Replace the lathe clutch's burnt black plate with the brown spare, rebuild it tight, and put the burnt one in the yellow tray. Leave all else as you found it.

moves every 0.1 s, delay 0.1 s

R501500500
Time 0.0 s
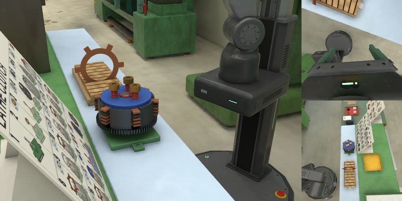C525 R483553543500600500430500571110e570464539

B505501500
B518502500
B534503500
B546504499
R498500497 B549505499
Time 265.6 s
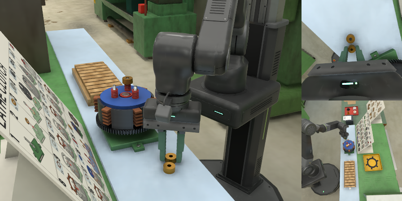C525 R513603392500600500401500516024e549487455

R498460505499495500500
R495453508499490500500
R490446514500480500500
R485445521501471500500
R480453528500461500500
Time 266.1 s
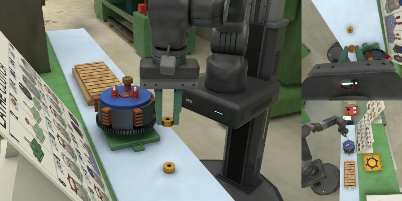C525 R511583395500600500400500500024e551479466

R477466532500454500500
R475480534500451501500
R476490533501452501500
R480495529501458501500
R484499523500466500500
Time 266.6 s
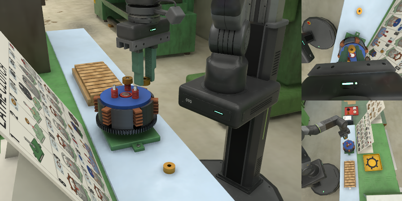C525 R498567413500600500438500422024e550472480

R489503515500478500500
R494507509500487500500
R498506505
R500502502
hold
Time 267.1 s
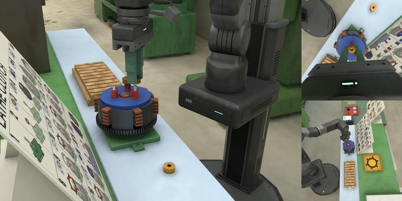C525 R494569419500600500463500407024e548472483

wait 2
R501502501
R501506500
R500507500
R500506501500503500500
R500503502500523500500
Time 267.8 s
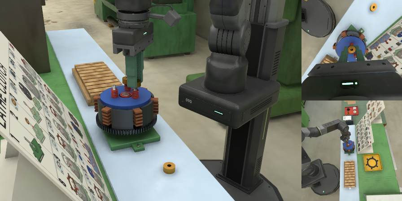C525 R494571418500600500463500407024e548472482

R500501501500544500500
R500499501500554501500
R500499501500556500500
R500499501500557500500
R500499501500557500500
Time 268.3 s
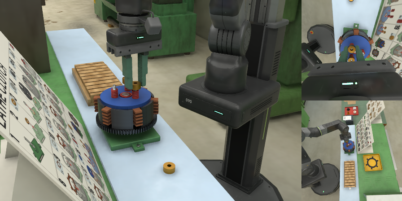C525 R494572418500600500410500457024e547472482

R500499501500557500500
R500499501500557500500
R500499501500556500500
R500499501500556500500
R500499501500557500500
